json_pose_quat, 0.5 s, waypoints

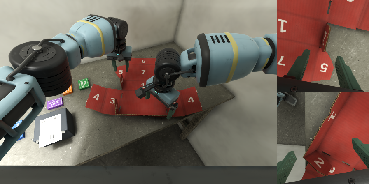R 440 -80 111, -1 0 -100, 76 65 0, 110. L 665 89 107, 0 1 -100, 4 100 1, 50. Base. Head 0 52. Camera 170 0 545, 62 0 -79, 0 -100 0
{"right": {"position": [0.440, -0.080, 0.111], "rotation": [0.003, -0.417, -0.909, 0.001], "gripper": 0.110}, "left": {"position": [0.665, 0.089, 0.107], "rotation": [0.002, 0.022, 1.000, 0.007], "gripper": 0.050}, "base": [0.000, 0.000, 0.000], "head": [0.001, 0.907]}

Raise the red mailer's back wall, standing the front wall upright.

{"right": {"position": [0.440, -0.079, 0.087], "rotation": [0.002, -0.421, -0.907, 0.000]}, "left": {"position": [0.664, 0.090, 0.057], "gripper": 0.030}, "head": [0.003, 0.905]}
